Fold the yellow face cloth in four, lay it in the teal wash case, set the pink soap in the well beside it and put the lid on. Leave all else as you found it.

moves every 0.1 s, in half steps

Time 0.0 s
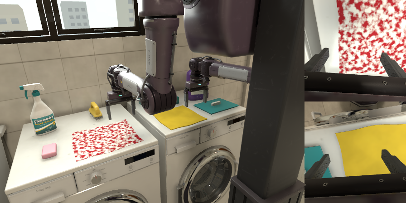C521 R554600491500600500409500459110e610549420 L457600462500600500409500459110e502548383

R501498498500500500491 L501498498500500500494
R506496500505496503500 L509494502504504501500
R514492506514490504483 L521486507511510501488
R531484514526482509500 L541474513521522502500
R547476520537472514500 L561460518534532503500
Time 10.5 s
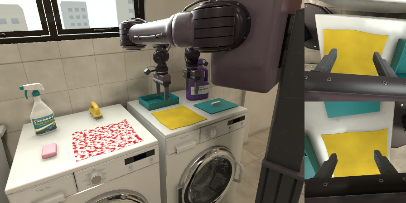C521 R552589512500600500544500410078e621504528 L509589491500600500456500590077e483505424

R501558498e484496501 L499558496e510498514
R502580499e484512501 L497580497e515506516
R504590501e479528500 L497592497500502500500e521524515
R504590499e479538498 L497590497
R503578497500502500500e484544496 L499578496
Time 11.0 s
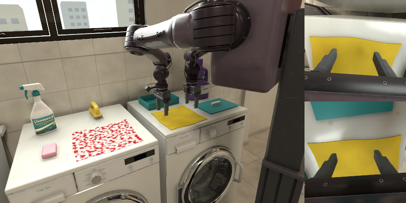C521 R553613513501600500543500410078e617509528 L508612491500600499457501590077e487509428

R503562495 L498562494
R501542498 L500542494
R501526498 L501526496
R501512496 L499514498
R499506498 L501506498
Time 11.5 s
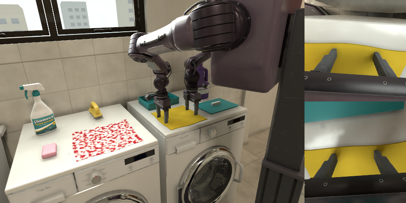C521 R553621513500600500543500410078e615515527 L508621491500600500457500590077e490516429

L501502496
hold
hold
R501502498500500500490 L499502496500500500490
R502504499500500500490 L497502497500500500490
R502504499500500500490 L497502497500500500490
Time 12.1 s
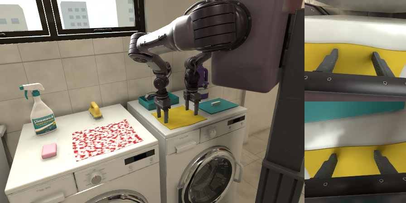C521 R553621513500600500543500410077e615515527 L508621491500600500457500590067e490516429

L499502496500500500490
R503504497500500500490 L499502496500500500490
R503504497500500500490 L499502496500500500490
R503504497499500498490 L499502496500500500490
R503504497499500498490
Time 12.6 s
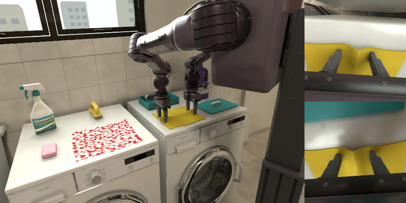C521 R553621513500600500543500410058e616515527 L508621491500600500457500590057e490516428

R503504497500500500490 L498502494500500500490
R503504497500500500490 L498502494500500500490
R503504497501500498490 L499502496500500500490
R503504497501500498490
R501504498499498498490 L499502496500500500490
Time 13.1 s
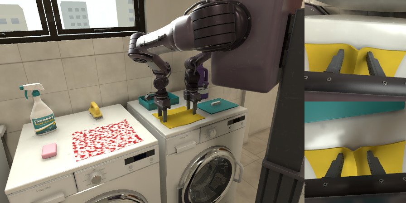C521 R553621513500600500543500410049e616515527 L508621491501600500457500590045e489516428

R501504498500500500490 L499502496500500500490
R503504497500500500490 L499502496501500502490
R503504497499500498490 L498502494501500502490
R503504497499500498490 L498502494498500501490
R501504498500500500490 L497502497498500501490
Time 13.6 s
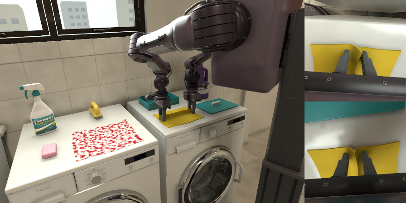C521 R553621513500600500543500410020e615515527 L508621491500600500457500590019e490516428

R503504497500500500490 L497502497500500500490
R503502497500500500490 L499500496500500500491
R503496497499500498492 L499494496500500500492
R503490497499500498495 L499488496
R501490498 L498488494
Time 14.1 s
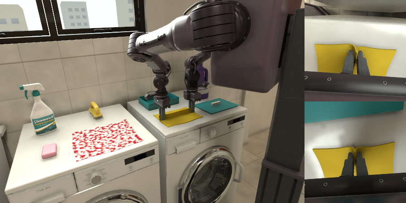C521 R553620513500600500543500410005e616515527 L508620491500600500457500590007e489515428

hold
hold
hold
R501488498 L499488498
R499474498502500499500 L500476500
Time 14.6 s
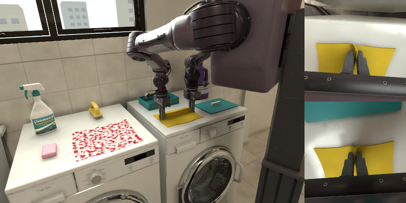C521 R553618513500600500543500410005e616514527 L508618491500600500457500590007e488515428

R498450501504500501500 L499454502503500503500
R495432506507500504500 L497432505507500504500
R491416513512500505500e511464503 L494416514512498505500
R487412520516500506500e509462504 L490412522517500508500
R484420530519500509500e511470501 L485422527519500509500
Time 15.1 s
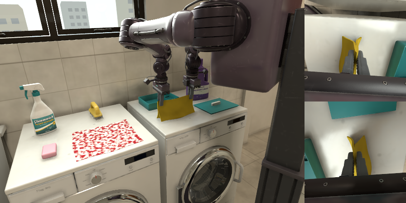C521 R551598517495599510543512410005e621506528 L506598496495599511457488590006e483504425

R483436534524500510500e506478500 L483438534522500510500
R480460539524500512500e504488499 L481460541522500512500
R479484542524500510500e499496502 L481482541522500510500
R485496534519500509500 L484496532519500507500
R489500520512500507500 L489500518514500506500
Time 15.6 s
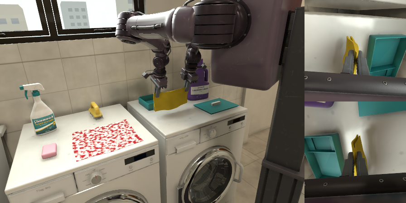C521 R546591528486595529541532414005e622503527 L501591506486595529459468585006e481499423

R495502506507498502500 L495502504
hold
hold
R501498498
hold
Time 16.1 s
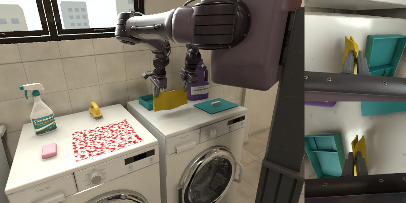C521 R545591528486594531541534415005e623503527 L500591507485594531459466585006e481499422

hold
R499498496 L499500496
R496496495
hold
R499498498502500501500 L499498496
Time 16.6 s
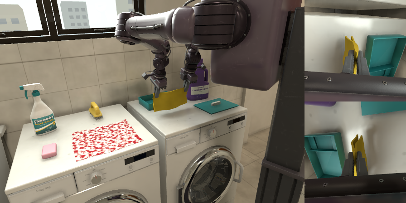C521 R545591528486594531541534415005e622503528 L500591507485594531459466585006e481499422

L499498496
hold
hold
hold
hold
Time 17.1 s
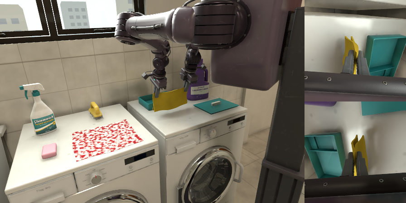C521 R545591528485594531541534416005e622503527 L500591507485594531459466585006e481499422

hold
hold
hold
R501498496
hold
hold
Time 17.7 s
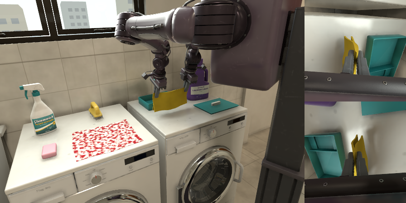C521 R545591528485594531541534416005e622503527 L500591507485594531459466585006e481499422

R502504493504500501500 L502506491502500501500
R506514486507500504500 L506514486507500504500
R511526474512500507500 L512526476514500506500
R515534466517500508500 L515534466517500508500
R518538461517500508500 L516540462517500508500
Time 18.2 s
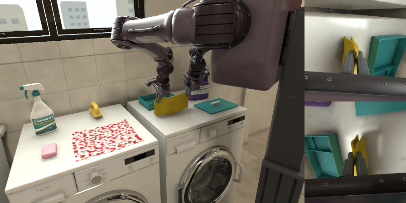C521 R548598523481589540539545419005e622507527 L503598501481590540462455581006e477503418

R518538461514500506500 L518538461514500506500
R518536461509500504500 L518536461509500504500
R518534461 L518534461
R518532461501500502500 L517534460e500518494
R519532459 L517532460e498514494
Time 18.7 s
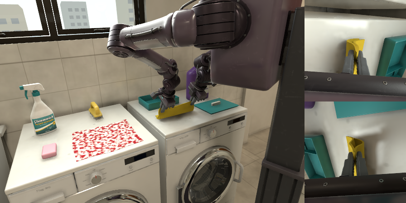C521 R553608512479587545537550422005e620513527 L508608491479587545463450578006e475509414

R519532459 L517532460e498516494
R517532460e480520497 L519532459e501518496
R516530462 L517530460
R515528465 L515528465
R513520471 L511522472
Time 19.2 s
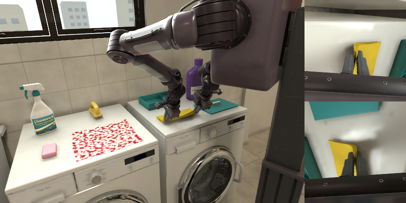C521 R557617502478587545537550422005e617519526 L513617481479587545463450578006e475513413

R510512483500500500517 L508512483500500500516
R504504491 L504506491
R501500496
hold
hold
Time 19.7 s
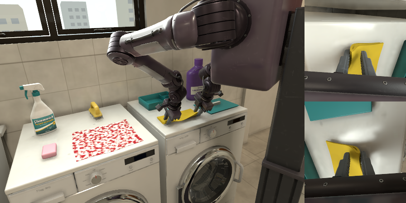C521 R558618501478587545537550422022e616521525 L513618480479587545463450578022e475514412

hold
R501498496 L501498496
R504494491 L504494491
R506488484 L508488483
R509478474498500499500 L512476476498500499500
R512464469495500497503 L513466471493500498500
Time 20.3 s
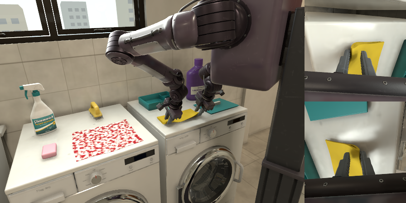C521 R560616498479587544538549421022e617523525 L515616477479587544462451579022e473514411

R510452478488500493500e495488504 L510454476488500493500e493474498
R503444489480498489514e494450514 L503444482481498491500
R491444498479488485500e496430516 L489442476478494488500
R484452503483476484522e499432513 L474450460478488488500
R471464502487460485500e502448508 L456460434482480489500
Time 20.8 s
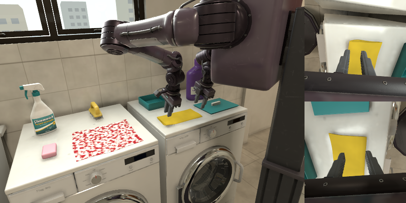C521 R559602496485595528550532419046e616511527 L513602469486595528455468584022e470505407

R463474500492448486511 L442470413486474487500
R459480501494444487500 L436476402488472489500
R459482501496440487511 L436478400489472491500
R459482503497440488500 L436478400489472491500
R462484505495440489511 L436478400488470489500e488482385
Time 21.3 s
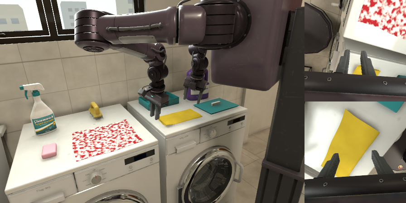C521 R548596497487598514588518457069e614505528 L496595443490599514432483571022e461500379

R462484505494440487500 L438476401488470489500e499480388
R462484505496440487511 L438478401489472491500e509488387
R462484505497440488500 L442480406489474491500e517496399
R464484504497440488504e453478497 L447480416489476491500e521498413
R466484506497442488500e446462493 L461484438492482494500e518498439
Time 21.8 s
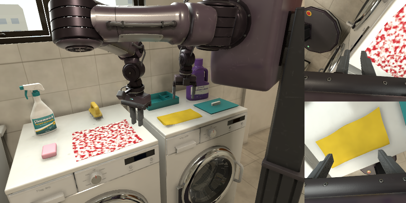C521 R537592499494600504599505513095e603500528 L479589417499600502414498551022e464497348

R471486506497448488500e449462490 L476490461495488497500e510498468
R479488506496462493500e464478492 L491496482
R488494503497478497500e475482493
R496496501499490498500 L504498501
hold
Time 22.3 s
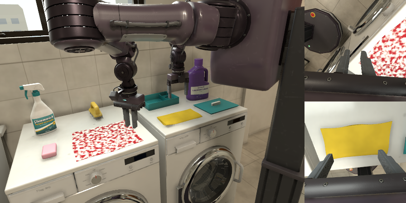C521 R531590500500600500590500543095e594493526 L475588412500600500412500547022e466496343

hold
hold
hold
R504500501 L502498501
R505500503 L503498503
hold
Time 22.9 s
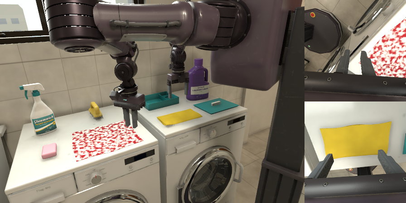C521 R531590500500600500590500543095e594493526 L475588412500600500412500547022e466496343

R504500501
hold
hold
R505512494 Le501510502
R507528490
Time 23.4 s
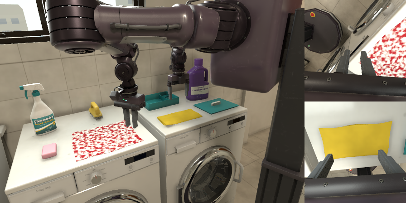C521 R532593499500600500590500543095e595495526 L475588412500600500412500547022e466497343

R510552485
R513572480
R514582477501498502500e480540495 Le497502505
R513580480
R509568487
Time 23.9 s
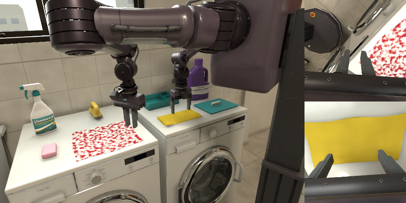C521 R535613494500600500590500544095e591505525 L475588412500600500412500547022e466498343

R506552492500500500500
R503536497
R504526499
R502514499
R502508499
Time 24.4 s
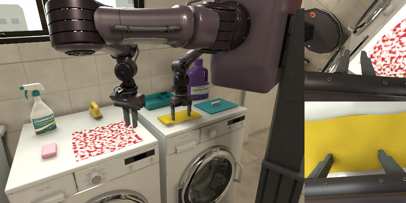C521 R535621494500600500590500544095e589511524 L475588412500600500412500547022e466498343

hold
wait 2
R502504499500500500490
R502504501500500500490
R502504501500500500490
hold
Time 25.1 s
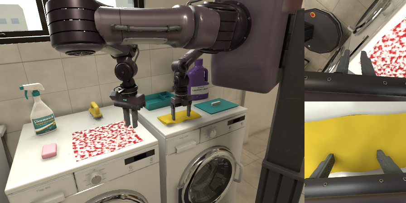C521 R535621494500600501590500544085e589511524 L475588412500600500412500547022e466498343

R504504501500500500490
R504504501500500500490
R504504501500500500490
R504504501500500500490
R504504501500500500490
hold
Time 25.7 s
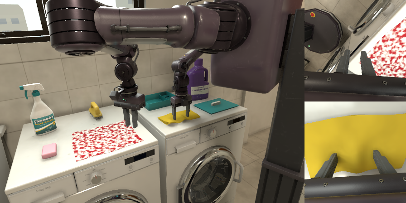C521 R535621494500600501590500544073e589511524 L475588412500600500412500547022e466498343

hold
R504504499499500498490
R504504501499500498490
R504504501500500500490
R506504500500500500490
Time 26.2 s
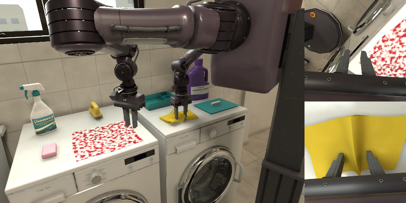C521 R534620494499600500590500544047e589511524 L475588412500600500412500547022e466498343

R506506500499500498490
R506504500499500498490
R504504499500500500490
R504504499500502500490
R506504500499502498490
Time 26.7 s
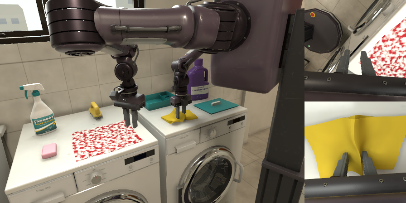C521 R534620494500600500590500543022e589511524 L475588412500600500412500547022e466498343

R506506500499500498490
R506506500500500500490
R506506500500500500490
R504506499500500500493
R504506499499500498493
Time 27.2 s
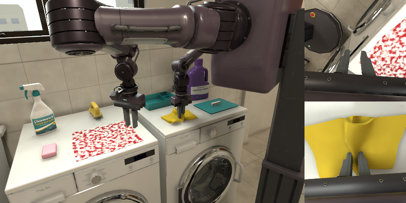C521 R535620494499600500590500543011e589511524 L475588412500600500412500547022e466498343

R504506499499500498495
R504506499500500500495
R504506499500500500495
hold
hold
hold
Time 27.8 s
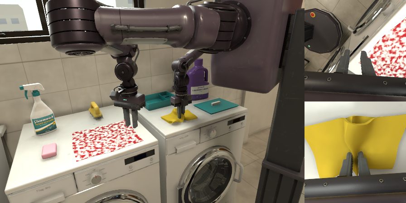C521 R534620494500600500590501543010e590511524 L475588412500600500412500547022e466498343

R509494502
R514478504
R521454508
R529432513e530458510
R531422520e539450512
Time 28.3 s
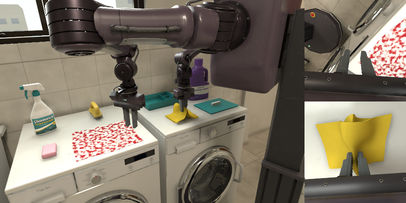C521 R539609496499600500590500543010e595505526 L475588413500600500412500547022e466498343

R529418529
R514418540
R490424546
R464432548500500500500
R441442548501500502500
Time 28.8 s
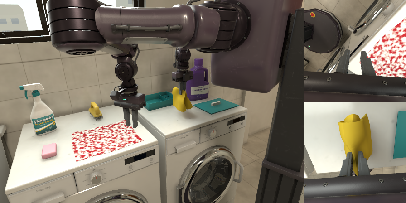C521 R536588508499600500590501543010e604494527 L475587413500600500412500547022e466498343

R421458544501498510500
R408474535501498516500e458490491
R402490528500498523500e458500491
R396498528500496527500e465512493
R393500527498496530500e462518492
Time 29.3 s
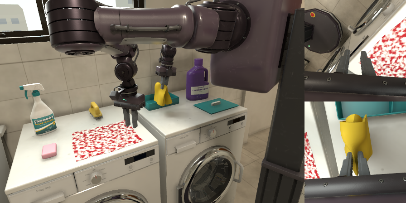C521 R509584518481598499587517545010e593492525 L475588412500600500412500547022e466498343

R391500527498498530500
R393500527498498530500
R393500527501498531500
R393500527501498531500
R397502526498496530500
